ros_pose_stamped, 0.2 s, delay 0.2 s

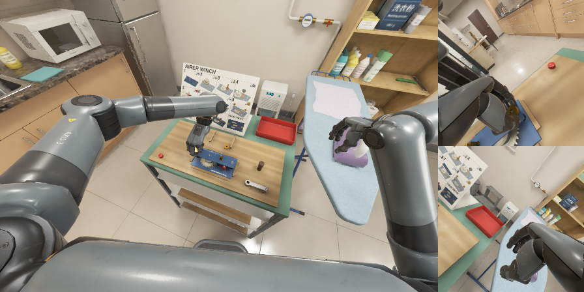R 461 -366 233, 0 1 -100, 99 -17 0, 38, tips 17 19 124, 26 74 125, 6 74 125, -13 40 67. L 513 139 76, 1 0 -100, 93 -37 1, 20, tips 17 -27 123, 25 -64 125, 6 -64 124, -14 -42 57. Camera 125 6 614, 61 5 -79, 8 -100 0
right_pose: {position: {x: 0.4614, y: -0.3660, z: 0.2327}, orientation: {x: -0.765, y: -0.644, z: -0.005, w: 0.002}}
right_gripper: {position: 0.0381}
right_thumb: {thumb_x: 0.0172, thumb_y: 0.0194, thumb_z: 0.1237}
right_index: {index_x: 0.0260, index_y: 0.0741, index_z: 0.1251}
right_middle: {middle_x: 0.0056, middle_y: 0.0739, middle_z: 0.1248}
right_ring: {ring_x: -0.0131, ring_y: 0.0403, ring_z: 0.0668}
left_pose: {position: {x: 0.5134, y: 0.1392, z: 0.0755}, orientation: {x: 0.829, y: 0.559, z: 0.006, w: 0.002}}
left_gripper: {position: 0.0203}
left_thumb: {thumb_x: 0.0174, thumb_y: -0.0274, thumb_z: 0.1234}
left_index: {index_x: 0.0250, index_y: -0.0640, index_z: 0.1248}
left_middle: {middle_x: 0.0056, middle_y: -0.0643, middle_z: 0.1241}
left_ring: {ring_x: -0.0135, ring_y: -0.0424, ring_z: 0.0566}

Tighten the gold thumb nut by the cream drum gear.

right_pose: {position: {x: 0.4611, y: -0.3663, z: 0.2327}, orientation: {x: -0.765, y: -0.644, z: -0.005, w: 0.002}}
right_gripper: {position: 0.0383}
right_thumb: {thumb_x: 0.0172, thumb_y: 0.0193, thumb_z: 0.1237}
right_index: {index_x: 0.0258, index_y: 0.0742, index_z: 0.1251}
right_ring: {ring_x: -0.0132, ring_y: 0.0406, ring_z: 0.0668}
left_pose: {position: {x: 0.5125, y: 0.1393, z: 0.0796}, orientation: {x: 0.726, y: 0.687, z: 0.008, w: 0.006}}
left_gripper: {position: 0.0261}
left_thumb: {thumb_x: 0.0173, thumb_y: -0.0255, thumb_z: 0.1235}
left_index: {index_x: 0.0251, index_y: -0.0670, index_z: 0.1247}
left_middle: {middle_x: 0.0056, middle_y: -0.0674, middle_z: 0.1241}
left_ring: {ring_x: -0.0133, ring_y: -0.0420, ring_z: 0.0569}
